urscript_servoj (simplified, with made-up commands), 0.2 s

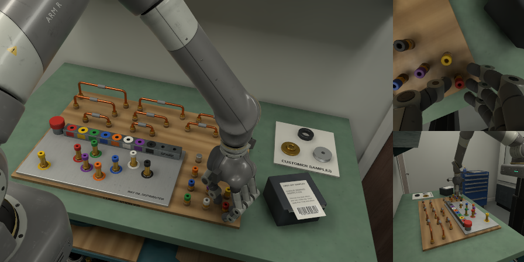R joints 0 59 -45 111 51 44 20, 449 -314 51, -3 -6 -100, -42 -91 7, 24, tips 0 -25 175, 30 23 178, 0 23 178, -30 22 178. Torso joints 928. Base. Camera -120 -318 758, 75 13 -65, 26 -96 9
servoj([-0.0082, 1.0269, -0.7899, 1.9344, 0.8895, 0.7744, 0.3417])
rq_move(215)
set_thumb([0.000, -0.025, 0.175])
set_index([0.030, 0.023, 0.178])
set_middle([0.000, 0.023, 0.178])
set_ring([-0.030, 0.022, 0.178])
set_torso([0.928])
set_base([0.000, 0.000, 0.0000])

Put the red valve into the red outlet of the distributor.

rq_move(223)
set_thumb([0.000, -0.021, 0.175])
set_index([0.030, 0.018, 0.178])
set_middle([0.000, 0.018, 0.178])
set_ring([-0.030, 0.017, 0.178])
